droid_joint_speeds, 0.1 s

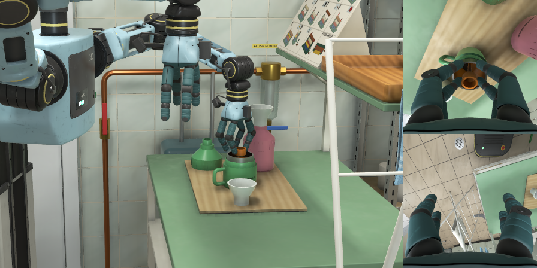R joints -8 133 27 110 -45 88 123, 391 -280 361, 0 0 -100, 0 100 0, 112, tips 19 -66 131, 19 66 131, -19 66 131, -19 -66 131. L joints 111 65 -122 107 -85 75 88, 454 315 120, 0 0 -100, 65 76 0, 20, tips 18 18 131, 19 -18 131, -19 -20 132, -19 20 132. Torso joints 693. Base. Camera 578 -1491 632, -12 96 -26, 99 13 2

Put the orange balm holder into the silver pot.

[-0.01, 0.01, 0.00, -0.01, 0.00, 0.00, 0.00, 0.00, 0.000, 0.000, 0.000, 0.000, 0.000, 0.000, 0.000, 0.000, 0.000, 0.000, 0.000, 0.000, -0.01, -0.01, 0.00, -0.02, 0.01, 0.00, -0.01, 0.81, 0.000, 0.000, 0.000, 0.000, 0.000, 0.000, 0.000, 0.016, -0.010, 0.000, -0.016, -0.009, 0.000, 0.000, 0.000, 0.00]
